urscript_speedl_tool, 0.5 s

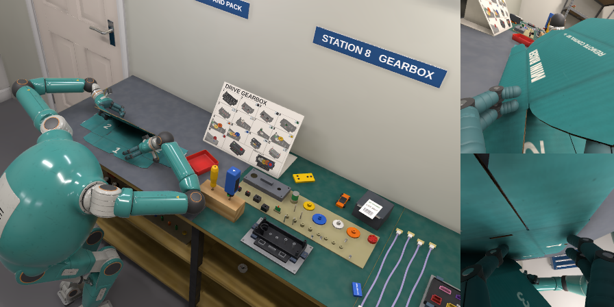R -326 1251 1462, -64 64 42, -60 -7 -80, 92, tips 0 -55 146, 12 55 146, -12 54 147. L -439 1208 1634, 67 33 -67, -58 -33 -75, 47, tips 0 32 129, 12 -30 130, -12 -34 131. Base. Camera 1273, 6 64 76, 100 -9 0

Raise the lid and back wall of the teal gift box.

speedl(in_tool([0.000, 0.000, 0.000, 0.00, 0.00, 0.00]), a=5) # right
rq_move(63) # right
set_thumb([0.000, 0.000, 0.000]) # right
set_index([0.000, 0.000, 0.000]) # right
set_middle([0.000, 0.000, 0.000]) # right
speedl(in_tool([0.025, -0.021, -0.016, -0.03, 0.12, -0.19]), a=5) # left
rq_move(173) # left
set_thumb([0.000, 0.000, 0.000]) # left
set_index([0.000, 0.000, 0.000]) # left
set_middle([0.000, 0.010, -0.002]) # left
set_base([0.000, 0.000, 0.000])
